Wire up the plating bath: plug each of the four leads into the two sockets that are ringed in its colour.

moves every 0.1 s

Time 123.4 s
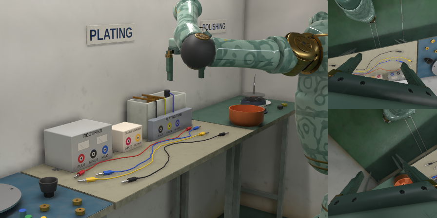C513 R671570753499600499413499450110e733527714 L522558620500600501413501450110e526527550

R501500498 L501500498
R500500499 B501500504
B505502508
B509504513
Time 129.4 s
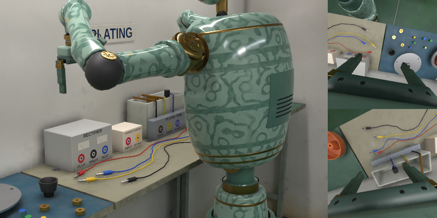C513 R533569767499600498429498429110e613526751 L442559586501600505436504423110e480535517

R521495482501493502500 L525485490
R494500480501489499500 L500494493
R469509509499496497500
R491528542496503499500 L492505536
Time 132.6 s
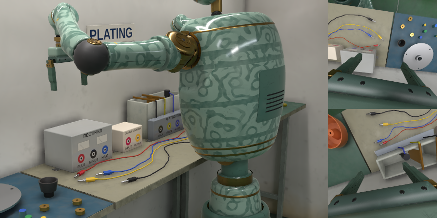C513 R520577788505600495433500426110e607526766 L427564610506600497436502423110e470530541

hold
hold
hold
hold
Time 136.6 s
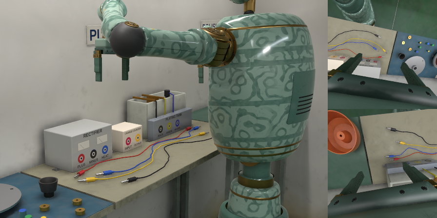C513 R549584786501600492453494412110e617533761 L459557612499600491440492421110e473527538

R464460466507510499500 L450501450514500505500e508500492
R493493472503498498500 L482527479501501492500e486496515 B484509500
L513514517492501492500
hold
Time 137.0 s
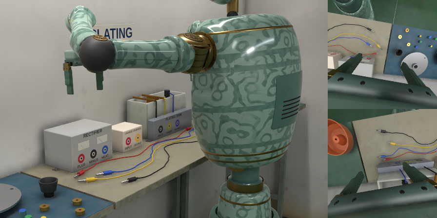C513 R544580772505600497451499413110e616532757 L445564602505600494437498422110e466528538

hold
hold
hold
hold
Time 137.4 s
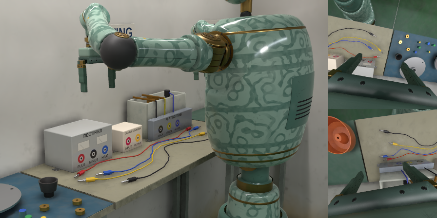C513 R545581775504600496453499412110e615532762 L451564603504600493440497420110e473527539

hold
hold
R503499500500500500500
R498502502 B500499501
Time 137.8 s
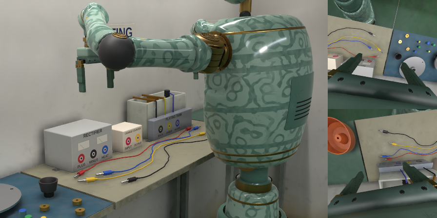C513 R545580774504600497453499412110e614532762 L451564601504600494439498420110e472527539

hold
hold
hold
hold
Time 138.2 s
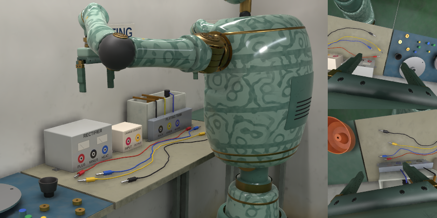C513 R545580774504600497453499412110e614532762 L452564601504600494440498420110e472527539

R498503499500496500496 L499505502499505499496
R499507499501492499487 L501511505499511499487
R498513498502486499500 L503519509498519498500
R497518496502480498486 L503527512497526497487
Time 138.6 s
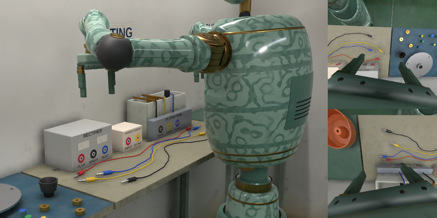C513 R544584773505600499468501405084e613533762 L452570604505599491424498435085e471527541

R495524495503474498500 L503534515496533496500
R495527496504470498486 L504539517495537497487
R495529495505467498500 L504541518495539498500
R494530495505467499486 L504541518495540498487
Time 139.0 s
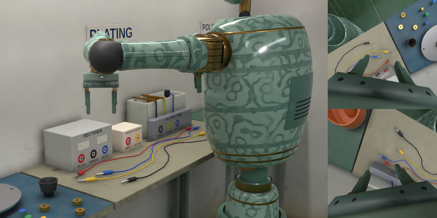C513 R542596771507599508513507401056e611540762 L453587611502598481401499484059e465531550

R494530494504467500500 L504541517495540499500
R494530495505467500488 L504540518494540500487
R494530495505467501500 L504540518494540501500
R494531495505467501490 L504541518495540502490e493521523
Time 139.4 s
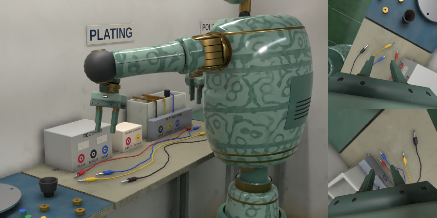C513 R539609769500599517558514420033e612548761 L455605619488596475410500543035e460539561

R494532496504467502500 L503542516495540503500
R494532497504469502497 L503542514496539504495
R495529499503474502500 L502539510497534504500
R495524499502479502500 L501534507498529504500
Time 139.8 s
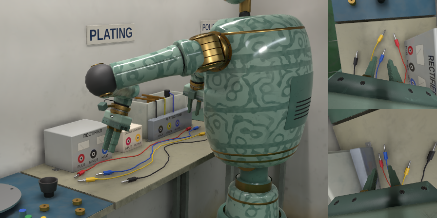C513 R537623769489598519585519451030e614555759 L456622624471594480445501583030e459550567

R496517500502485502500 L500525503499521503500
R498511500501490501500 L500516501499513502500
R499506500 L500508500500507501500
hold
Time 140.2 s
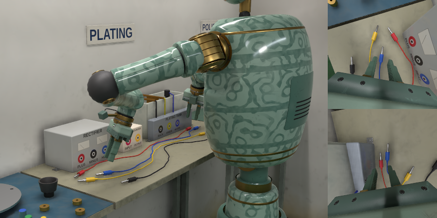C513 R536627769486597519590521463030e614558758 L456628625466593485461500592030e460554567

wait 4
R501499500
hold
hold
hold
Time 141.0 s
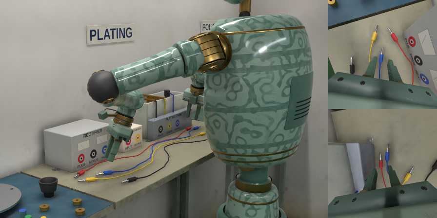C513 R536627769486597519590521462030e615558758 L456628625466593485460500592030e460554567

R498506501500501501492 L500504499500498500500
R495513503499503501500 L499510498500497500500
R492521503498505501500 L499518498500496500500
R492525504498506501500 L500522499499495501500
